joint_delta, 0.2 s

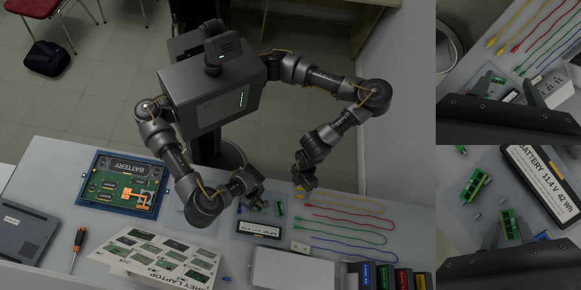R joints 93 0 -117 110 -60 -25 -9, 457 -1 15, 29 14 -95, 44 -90 0, 38. L joints 110 25 -119 122 -61 -13 90, 506 171 123, 31 -6 -95, 95 -5 32, 65. Torso joints 731. Base. Camera 643 -290 1239, -39 20 -90, 46 89 0

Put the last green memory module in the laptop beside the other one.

R500500500500500500500462
